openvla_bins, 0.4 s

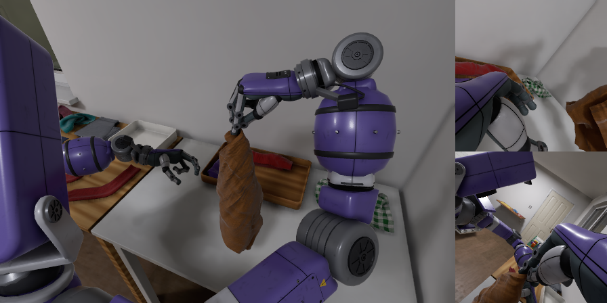R 19 -48 462, -44 67 61, -89 -44 -15, 0, tips 13 49 124, 25 49 125, 3 46 125, -10 44 55. L -124 73 725, 63 69 -36, -75 42 -50, 51, tips 15 -14 124, 24 -79 125, 6 -79 125, -10 -40 66. Base. Camera 1468, -3 -79 -61

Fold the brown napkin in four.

128 128 128 128 128 128 1 128 128 128 128 128 128 128 128 128 128 128 128 132 125 125 130 133 134 105 128 122 129 128 132 128 128 132 128 128 128 128 128 128 128
